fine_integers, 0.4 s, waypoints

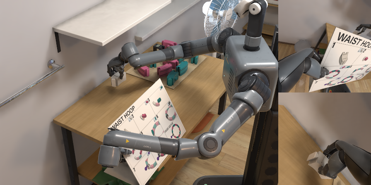R 652 -327 124, -10 -19 -98, 87 -49 1, 32, tips 17 21 123, 26 69 125, 6 70 124, -14 67 121. L 581 301 148, -67 -55 -50, -74 44 51, 0, tips 17 -39 124, 24 -51 125, 6 -53 124, -13 -53 121. Camera 510 1410 1205, 1 -82 -57, -100 0 -2
65182,-32654,12358,26028,15202,-2794,3172,1730,2136,12347,2557,6949,12472,560,6967,12450,-1439,6721,12106,58075,30091,14797,12810,-16554,380,0,1717,-3857,12375,2384,-5135,12519,560,-5267,12408,-1309,-5289,12085

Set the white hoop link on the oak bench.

63302,-35098,11231,29135,9208,-3170,1702,2030,5446,11227,2362,5001,11877,560,5944,12156,-1443,6229,11952,58040,30085,14852,12820,-16548,358,0,2400,-7257,10576,2185,-3055,11628,560,-4693,12137,-1308,-4720,11813
